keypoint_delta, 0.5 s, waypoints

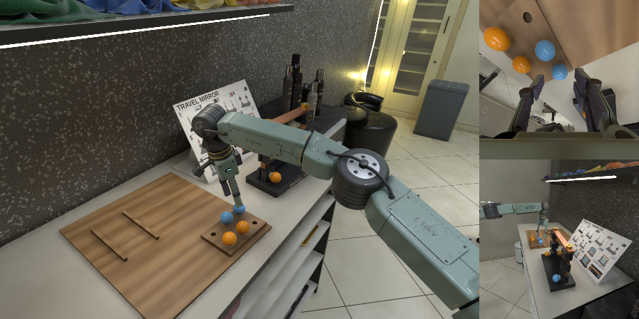R -9 529 708, 24 97 8, -35 1 94, 54. Base. Camera 625, 1 50 87, 100 -1 0

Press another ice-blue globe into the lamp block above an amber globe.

R510534504 B500501500
